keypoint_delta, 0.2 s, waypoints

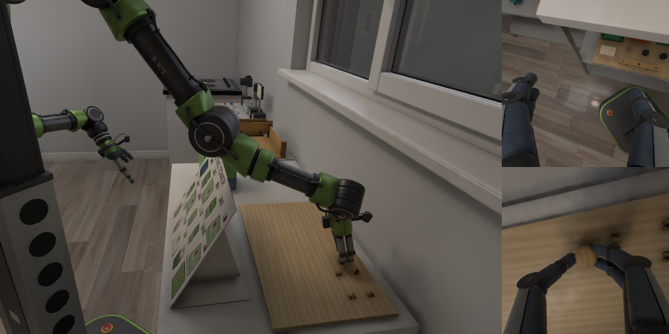R 286 590 740, 22 97 2, 7 0 -100, 22, tips 0 -20 145, 12 18 147, -12 19 147. L -456 565 1184, 42 84 34, 36 19 -91, 126, tips 0 75 145, 12 -74 147, -12 -74 147. Base. Camera 1513, 2 41 91, 100 -5 0

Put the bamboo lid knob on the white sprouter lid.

R498475507501500491500500521t500514495i500490497m500488496 L500500500499500500499500500 B500500500
